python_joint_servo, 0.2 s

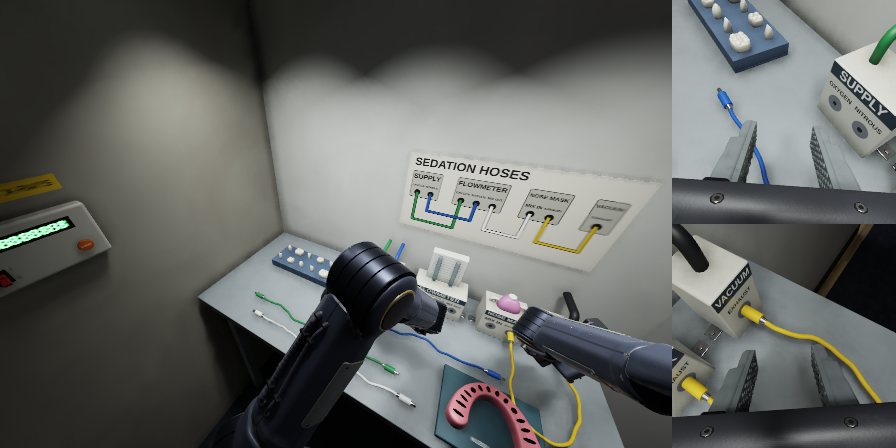R joints -19 37 -19 99 107 -46 110, 571 -307 136, 41 -55 -73, -81 -59 0, 45. L joints -44 51 -25 98 110 -59 129, 552 164 139, 49 67 -56, 81 -58 0, 45. Torso joints 538. Base. Camera 52 43 717, 74 41 -53, 48 -88 0
right.servo_j([-0.331, 0.642, -0.325, 1.722, 1.871, -0.799, 1.911])
right.gripper.move(0.045)
left.servo_j([-0.768, 0.893, -0.438, 1.713, 1.912, -1.022, 2.253])
left.gripper.move(0.045)
torso.move(0.538)
base.move(0.000, 0.000, 0.000)

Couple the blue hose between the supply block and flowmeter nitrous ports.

right.servo_j([-0.360, 0.697, -0.290, 1.643, 2.024, -0.947, 1.954])
left.servo_j([-0.707, 0.903, -0.479, 1.678, 1.976, -1.066, 2.264])
